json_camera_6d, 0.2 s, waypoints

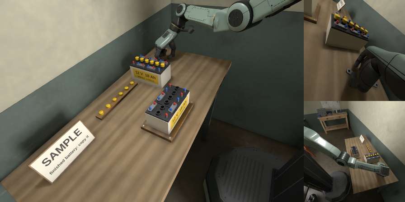R 80 -242 977, 9 71 70, -93 31 -20, 10, tips 22 36 129, 24 77 131, 8 52 89, -13 49 80. Base. Camera 539, -9 -71 -70
{"arm": {"position": [0.080, -0.242, 0.977], "rotation": [0.355, 0.630, -0.691, -0.931, 0.309, -0.195], "gripper": 0.010, "thumb": [0.022, 0.036, 0.129], "index": [0.024, 0.077, 0.131], "middle": [0.008, 0.052, 0.089], "ring": [-0.013, 0.049, 0.080]}, "base": [0.000, 0.000, 0.000]}

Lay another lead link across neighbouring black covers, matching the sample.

{"arm": {"position": [0.082, -0.233, 0.984], "rotation": [0.355, 0.631, -0.690, -0.931, 0.309, -0.196], "gripper": 0.010, "thumb": [0.022, 0.036, 0.129], "index": [0.024, 0.077, 0.131], "middle": [0.008, 0.052, 0.089], "ring": [-0.013, 0.049, 0.079]}, "base": [0.000, 0.000, 0.000]}
